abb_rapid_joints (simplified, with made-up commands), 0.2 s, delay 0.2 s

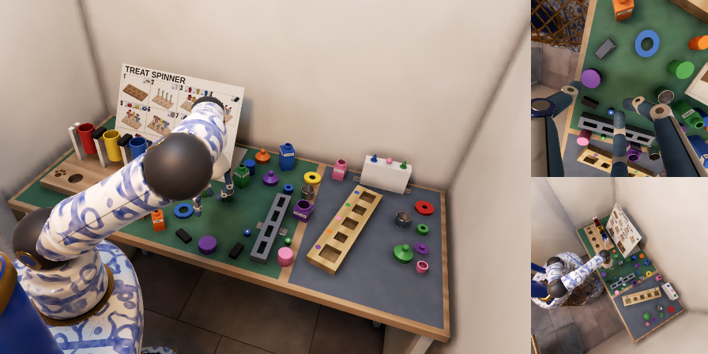R joints -68 -51 -95 120 -56 67 32, 301 -293 127, 1 0 -100, 83 -56 0, 46, tips 0 -65 147, 12 7 146, -12 7 147. Torso joints 530. Base. Camera -441 -312 838, 75 -12 -66, -11 -99 5
MoveAbsJ [-67.6,-50.5,-95.3,119.8,-56.0,67.5,32.3], v10, fine, tool0;
g_MoveTo 45.8;
Set_thumb [0.0,-65.5,146.9];
Set_index [11.7,7.1,146.4];
Set_middle [-11.6,7.0,146.5];
Set_torso [530.5];
Set_base [0.0,0.0,0.0];

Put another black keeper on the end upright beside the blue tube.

MoveAbsJ [-60.9,-56.0,-102.4,115.4,-61.9,66.4,21.4], v300, fine, tool0;
g_MoveTo 45.4;
Set_thumb [0.0,-65.8,146.9];
Set_index [11.0,7.1,146.3];
Set_middle [-11.7,7.1,146.5];
Set_base [0.0,-0.1,0.0];
